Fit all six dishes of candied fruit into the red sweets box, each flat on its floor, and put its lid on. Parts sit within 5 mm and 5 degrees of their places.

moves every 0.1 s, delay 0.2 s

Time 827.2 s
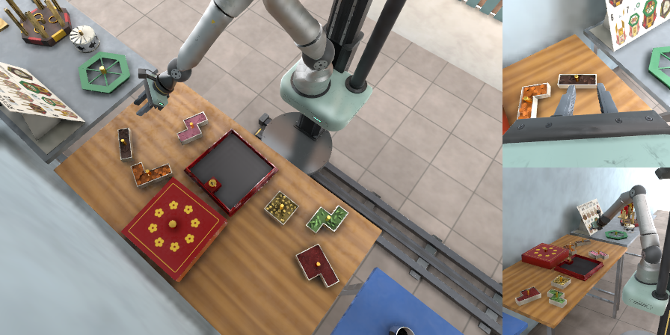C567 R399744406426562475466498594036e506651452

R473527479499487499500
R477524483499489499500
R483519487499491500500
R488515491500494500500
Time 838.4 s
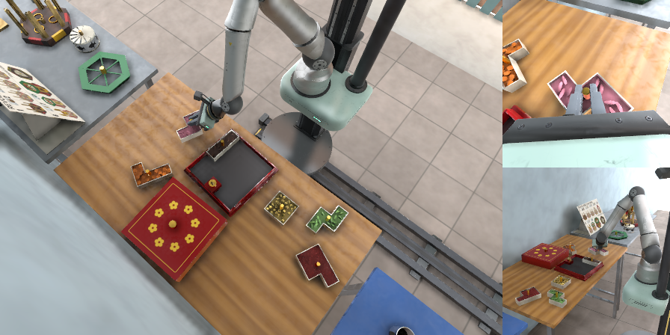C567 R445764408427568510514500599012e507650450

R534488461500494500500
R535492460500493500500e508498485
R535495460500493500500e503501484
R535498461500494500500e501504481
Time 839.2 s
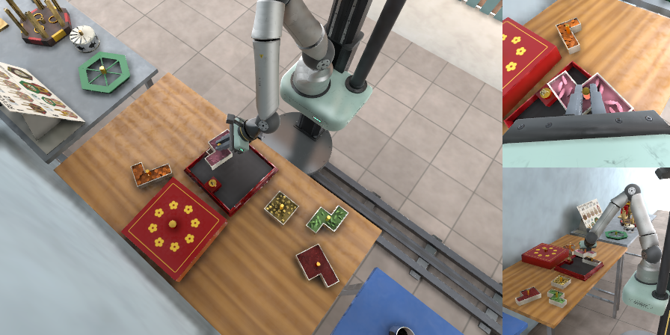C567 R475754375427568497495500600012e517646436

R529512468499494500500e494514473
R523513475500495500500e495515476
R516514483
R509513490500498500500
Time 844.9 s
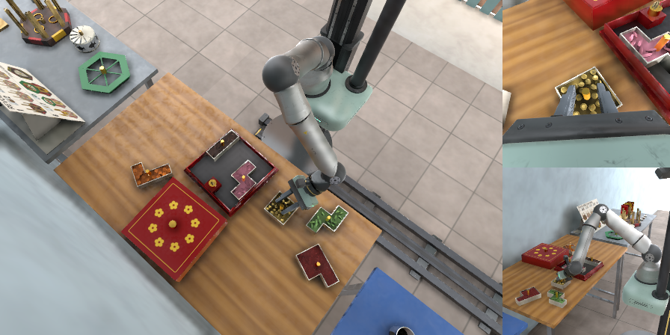C567 R529775326432567471461500592036e523673389

hold
hold
R499498500
R496488502
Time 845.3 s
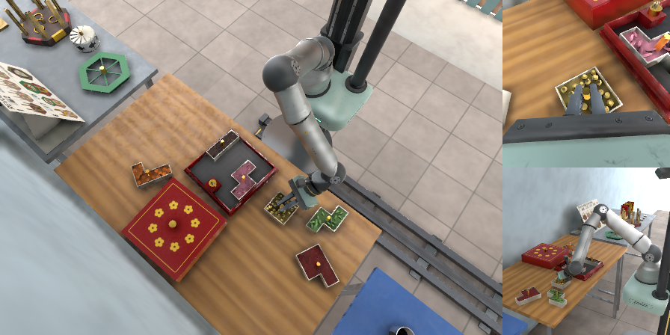C567 R529775326432567471461500592012e523673389

R491476505
R480470512
R468472517500501500500e489473536
R461475521e488476538
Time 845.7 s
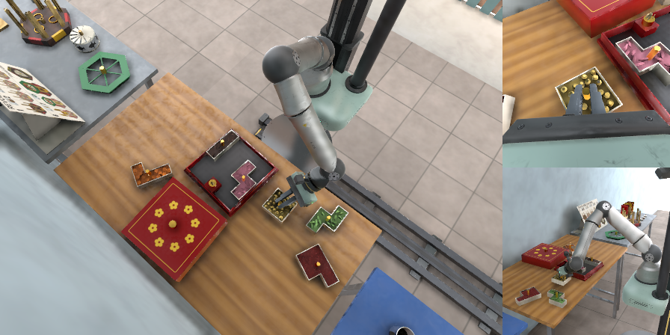C567 R526768328432567471461500592012e523668393

R459479522500501500500e490477538
R458482522500501500500e493479537
R457485523e495482535
R457486523500502500500e497484534
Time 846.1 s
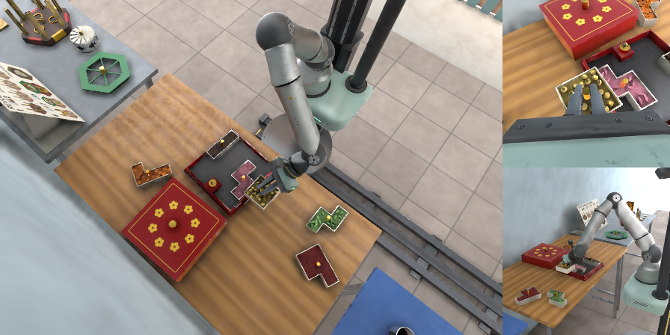C567 R508757337432567471462500592012e518657410

R457488524e498487531
R456491524500501501500e498489529
R455493524500501501500e498492527
R456495523500501500500e497494524
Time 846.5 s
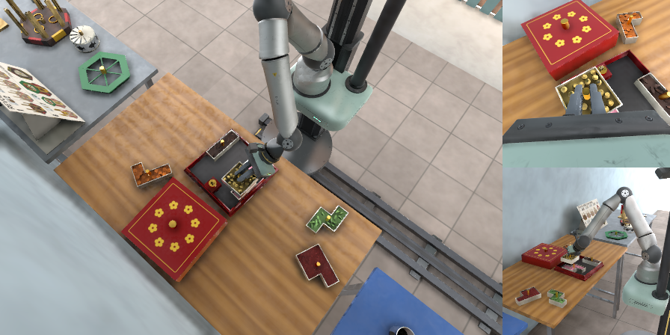C567 R489752348431567473464500593012e517650425

R456498524500501500500e495497521
R456504524500502500500e490502518
R459511522
R471518516
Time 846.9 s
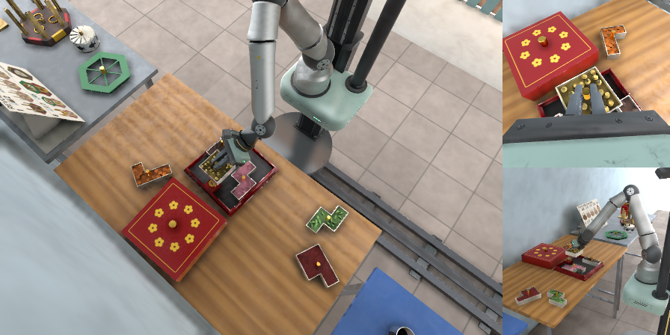C567 R469751358430567474465500594012e515647436

R483523509
R492523504
R498519501
R500510501
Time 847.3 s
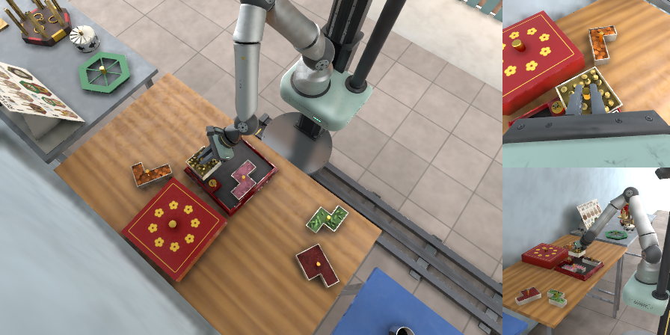C567 R458759364430567475466500594012e507652439

R501503500
hold
hold
hold
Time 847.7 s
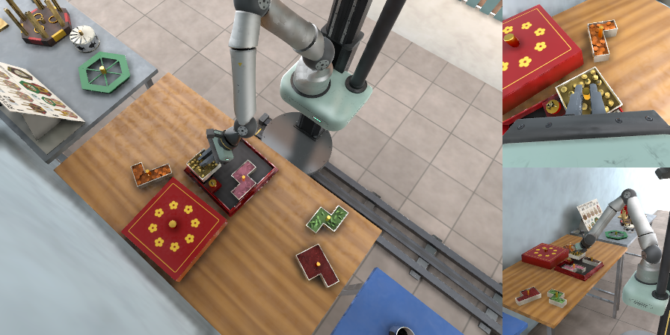C567 R458763365430567475466500594012e503655438

hold
hold
R500499499
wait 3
R501501500
R501502500500501500500
R500503501
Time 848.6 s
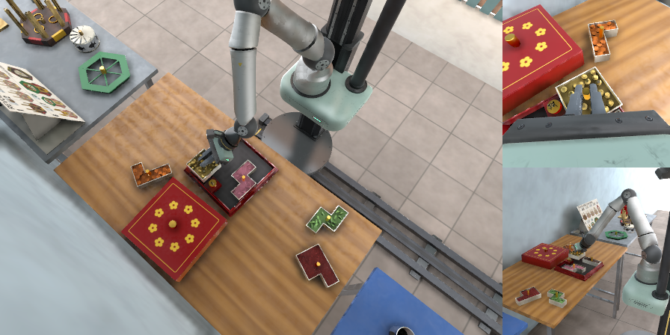C567 R458763364430567475466500594012e504655438

R500505501
R500506500
R500505500
R500505500
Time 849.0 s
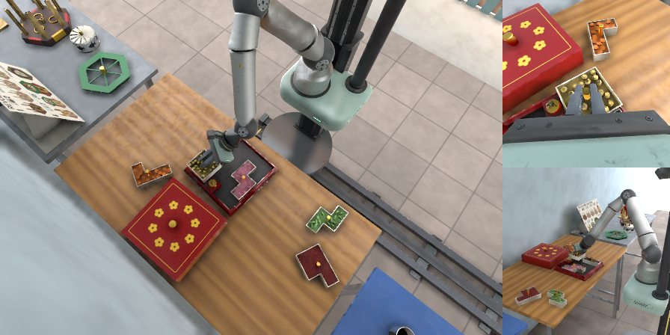C567 R458765365430567475467500594012e503656437

R500505500
R500505500
R500505501e493506501
R500506500e493506500
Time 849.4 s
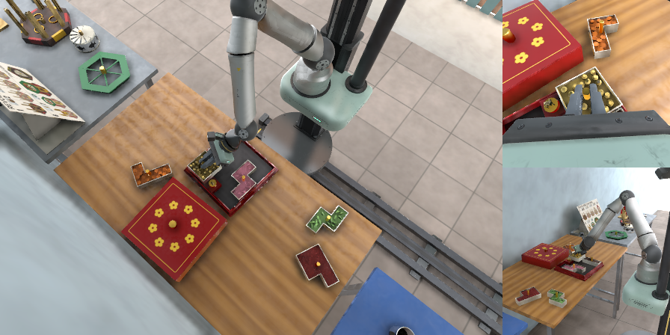C567 R458767364430567475467500594012e501658436

R500506500
R501505500
R500505501
R500505500
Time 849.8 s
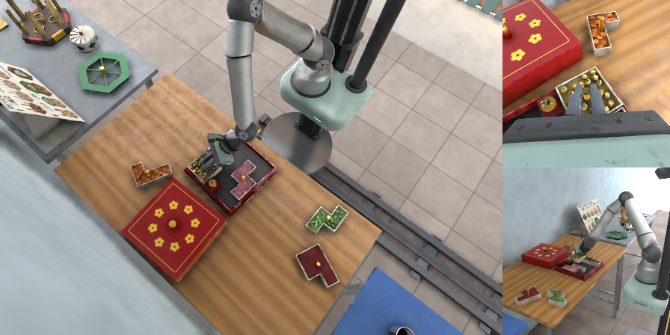C567 R458770364430567475467500594012e499660436

hold
hold
hold
R500500500500500500514
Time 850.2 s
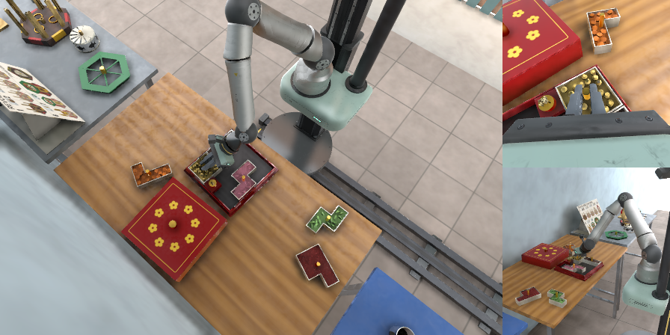C567 R458772364430567475467500594012e497661435

hold
hold
hold
R498497500
R493487500500502500500
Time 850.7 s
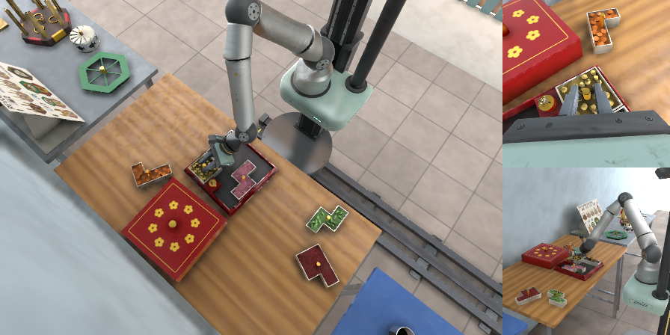C567 R458772364430567475467500594026e497661435

R484478499500504500500
R469480497500507499500
R454486496500509498510e495505500
R448493495501510497500e487514497
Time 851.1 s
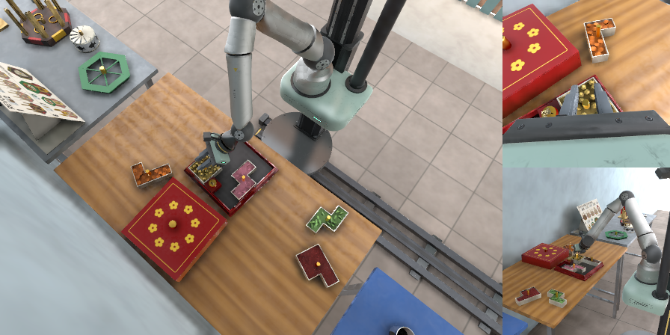C567 R453765364429567478471500596026e500658436

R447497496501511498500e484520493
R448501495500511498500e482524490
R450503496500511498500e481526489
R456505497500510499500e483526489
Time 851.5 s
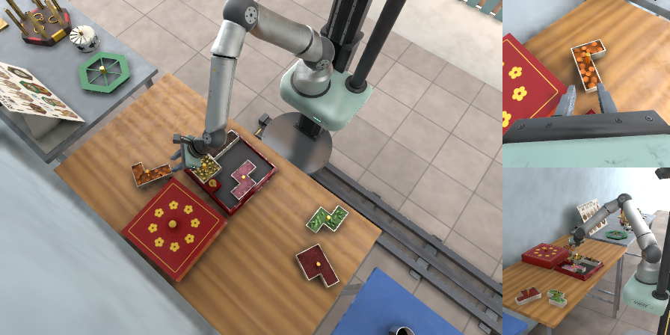C567 R430763362429570491487500599036e496663435

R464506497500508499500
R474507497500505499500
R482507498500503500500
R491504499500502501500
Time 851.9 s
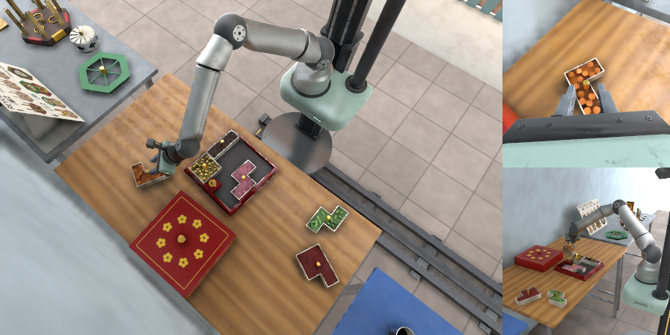C567 R411765361431572500501500600036e488675430

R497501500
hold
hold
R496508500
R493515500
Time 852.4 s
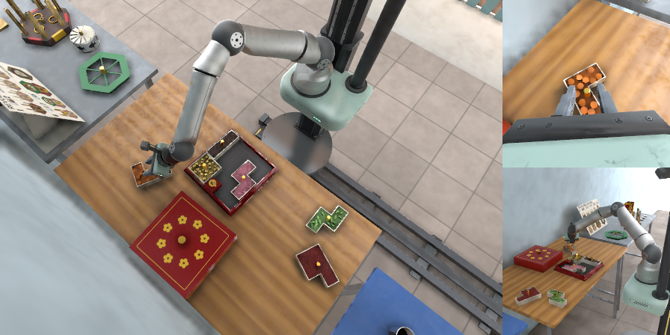C567 R408766360430572502503500600036e486679428

R494517500
R497513500
R499510500
R500508500
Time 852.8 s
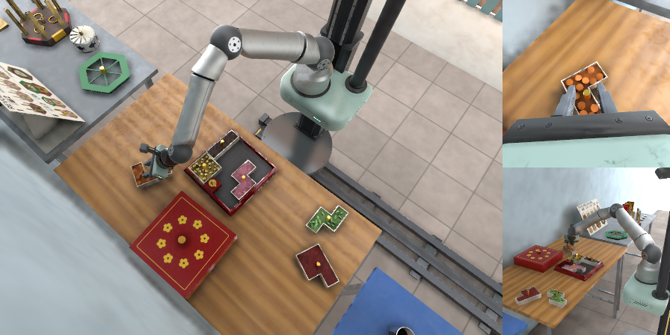C567 R406772360430572502503500600036e485682426

R500504500
hold
hold
R500500501500500500464
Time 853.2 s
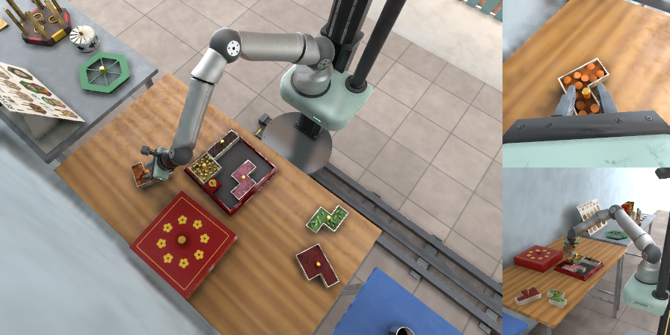C567 R405775360430572502503500600036e484684426

hold
hold
hold
R500497500
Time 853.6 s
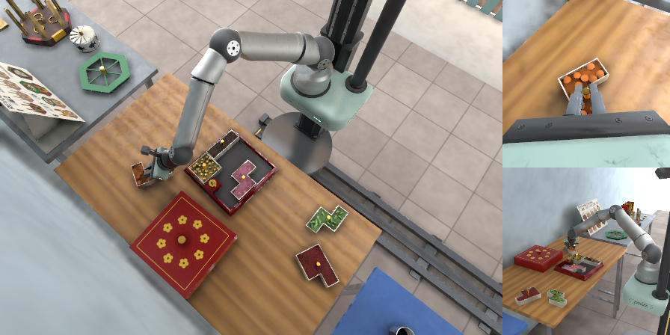C567 R405775361430572502503500600012e484684426

R502485500500499500500e502492507
R506472500500497500500
R516468500500491500500
R526469500500485500500
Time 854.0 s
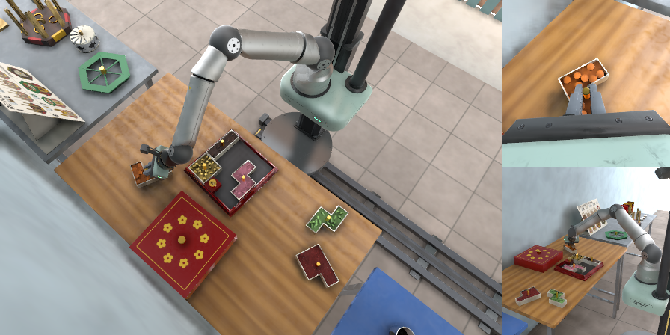C567 R406771361430572501502500600012e485683427

R531475502500483500500
R532482501500482499500e514472525
R532487500500481499500
R532489501500482500500
